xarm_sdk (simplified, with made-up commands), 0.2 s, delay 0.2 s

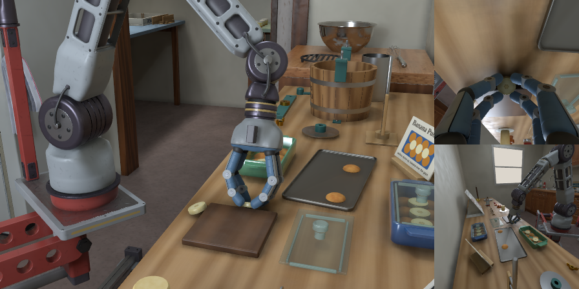R 470 -441 23, -29 -19 -94, 53 -85 1, 12, tips 19 -13 146, 18 15 147, -18 13 147, -18 -14 147. Base. Camera -67 -1044 422, 57 75 -34, 79 -61 -1
arm.set_servo_cartesian([470.1, -440.5, 23.3, 179.5, 20.3, 31.7])
arm.set_gripper_position(80)
arm.move_thumb(18.8, -13.3, 146.4)
arm.move_index(18.4, 14.6, 146.5)
arm.move_middle(-18.4, 12.7, 146.6)
arm.move_ring(-18.4, -14.2, 146.5)
base.move(0.0, 0.0, 0.0)

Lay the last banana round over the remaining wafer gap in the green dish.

arm.set_servo_cartesian([483.6, -431.5, 21.2, 179.7, 17.1, 31.7])
arm.set_gripper_position(63)
arm.move_thumb(18.7, -12.4, 146.1)
arm.move_index(18.4, 13.1, 146.2)
arm.move_middle(-18.4, 9.8, 145.6)
arm.move_ring(-18.4, -12.3, 146.0)
base.move(-0.2, -0.2, 0.0)
